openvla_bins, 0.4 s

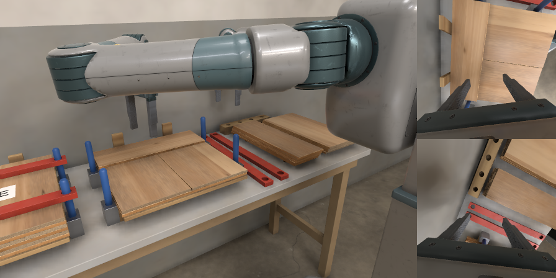R 83 -166 1241, 3 92 38, 74 24 -63, 95. L -214 -33 945, 1 92 39, 74 26 -63, 96. Base. Camera 524, -2 -92 -39

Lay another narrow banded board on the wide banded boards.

152 115 159 126 94 114 190 204 128 125 126 94 113 192 128 128 128
